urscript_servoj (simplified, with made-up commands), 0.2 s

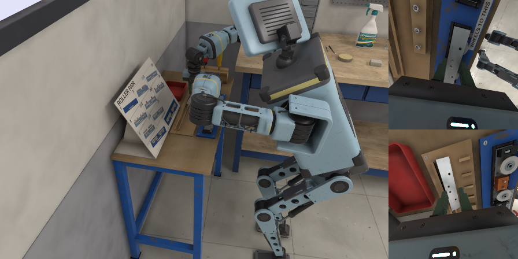R joints 136 43 -112 97 -81 76 -38, 547 -245 52, 1 0 -100, -100 3 -1, 26. L joints 127 7 -99 100 -86 80 2, 427 -42 41, 0 0 -100, -100 1 0, 30. Torso joints 338. Base. Camera 243 1217 951, 16 -78 -61, -98 -21 1
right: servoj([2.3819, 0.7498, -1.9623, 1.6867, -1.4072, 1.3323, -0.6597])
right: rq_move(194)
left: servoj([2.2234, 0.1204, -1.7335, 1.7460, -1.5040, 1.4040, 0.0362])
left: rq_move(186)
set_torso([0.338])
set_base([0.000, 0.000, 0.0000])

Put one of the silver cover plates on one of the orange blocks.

left: servoj([2.2223, 0.1204, -1.7349, 1.7463, -1.5056, 1.4026, 0.0366])
left: rq_move(163)
set_base([0.000, 0.000, -0.0001])
